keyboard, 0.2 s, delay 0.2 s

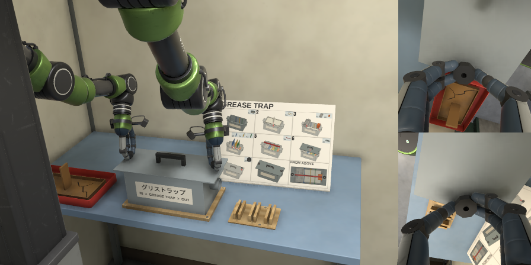R 13 669 1200, 0 100 6, -15 -6 99, 22, tips 0 -20 144, 12 19 145, -12 20 146. L -285 668 1305, 2 100 7, -9 7 -99, 22, tips 0 21 144, 12 -18 145, -12 -19 146. Base. Camera 831, -3 42 91, 100 6 0

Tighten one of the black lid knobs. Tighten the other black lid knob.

R> e24 x15 thumb 0 -1 1 middle 0 1 1 L> e24 x15
